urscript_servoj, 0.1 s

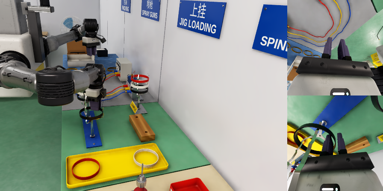R joints 102 52 -106 132 92 -80 -82, 386 -201 145, 0 0 -100, 34 94 0, 16. L joints 98 63 -71 135 112 -105 25, 340 260 289, 0 -1 -100, -77 -64 0, 20. Torso joints 318. Camera 447 -1135 623, 16 90 -41, 99 -15 6
servoj([1.7825, 0.9037, -1.8461, 2.2952, 1.5982, -1.4017, -1.4233]) # right
rq_move(212) # right
servoj([1.7145, 1.0983, -1.2416, 2.3503, 1.9499, -1.8345, 0.4404]) # left
rq_move(200) # left
set_torso([0.318])

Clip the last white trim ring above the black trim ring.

servoj([1.7972, 0.9055, -1.8349, 2.2957, 1.6197, -1.4136, -1.4266]) # right
